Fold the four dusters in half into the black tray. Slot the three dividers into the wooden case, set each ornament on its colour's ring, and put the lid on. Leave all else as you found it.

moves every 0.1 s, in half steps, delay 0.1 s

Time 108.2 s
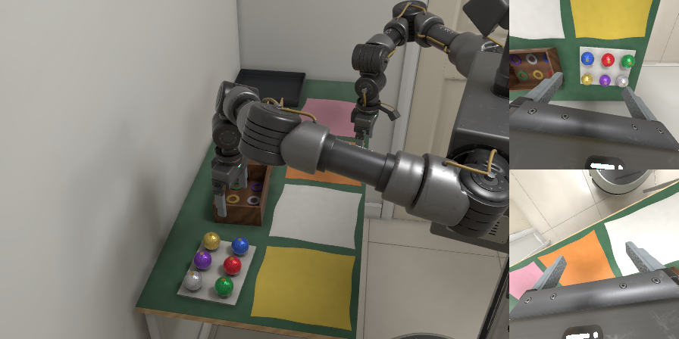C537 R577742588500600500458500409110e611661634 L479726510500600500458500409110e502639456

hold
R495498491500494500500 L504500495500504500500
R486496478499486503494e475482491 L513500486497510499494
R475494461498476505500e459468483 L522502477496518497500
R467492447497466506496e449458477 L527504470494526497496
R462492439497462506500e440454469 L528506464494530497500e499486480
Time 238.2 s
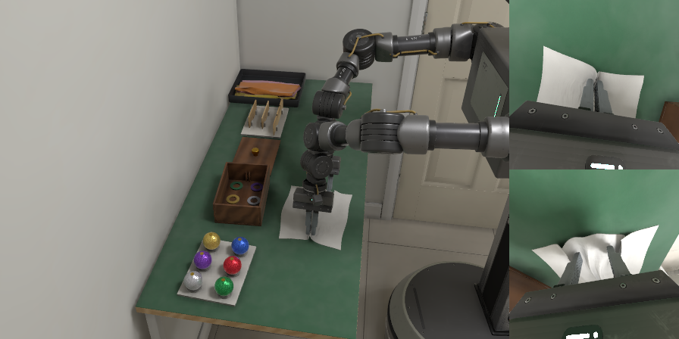C537 R542780575492595469597500475046e577687644 L532780533493595470403500524005e570681515

R500506500500500500495
R498506501500500500503 L499506498
R498506501500500500494
R500506500500500500490
hold
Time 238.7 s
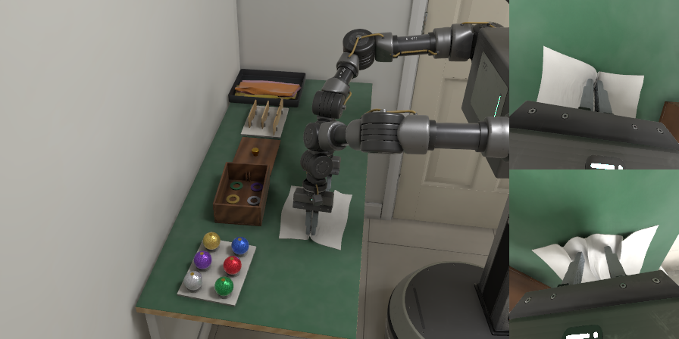C537 R543780575493595470597500475032e577687644 L532780533493595470403500524005e570681515

R498506501500500500503
R498506501502500499494 L499504498500500500505
hold
hold
hold
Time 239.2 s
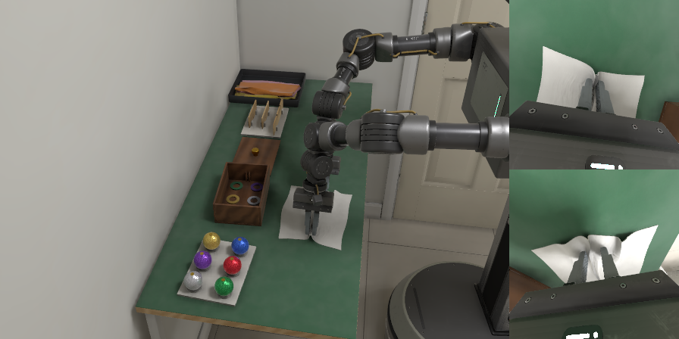C537 R543780575493595470597499475025e577687644 L532780532492595470403500524009e570681515

R500504500500500500491
hold
R498506501 L499506498
hold
R498506501500500500492 L499506498500500500495
R498506501500500500492 L497504499500500500495
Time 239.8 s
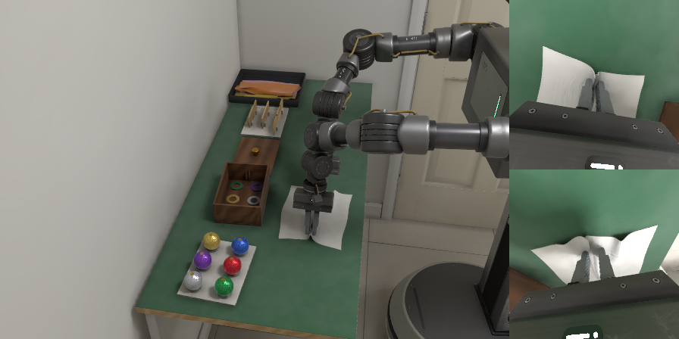C537 R543780575493595470597499475017e577687644 L532780533492595470403500524009e570681514

hold
L499506498
hold
hold
L499506498500500500490
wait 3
R498504501
hold
R498506501
L499504498
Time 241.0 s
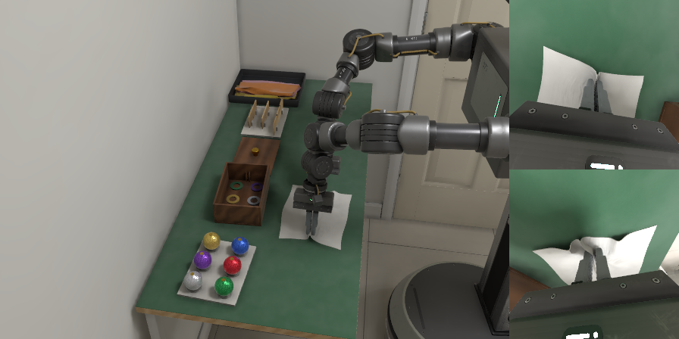C537 R543780575493595470597499475009e577687644 L532780533492595470403499524003e570681514

hold
hold
L499506498
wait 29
R498504501
hold
R498506501 L499504498
hold
hold
hold
hold
hold
R498504501
hold
hold
hold
hold
hold
hold
hold
hold
hold
hold
hold
R498502501
hold
R498504501500500500495
hold
hold
hold
hold
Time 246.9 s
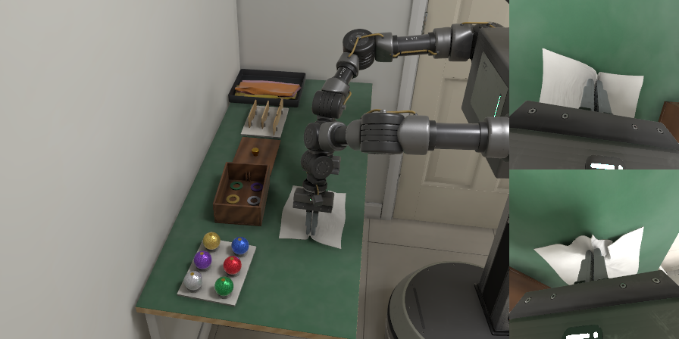C537 R543780576493595470597499475003e577687644 L532780533492595470403500524003e570681514

hold
R500496500501498502500 L499498498499500498500
R500486500 L499488498
R498476501 L497476499
R500468500 L500468500
R502464499 L503466501
R502464499 L500466500
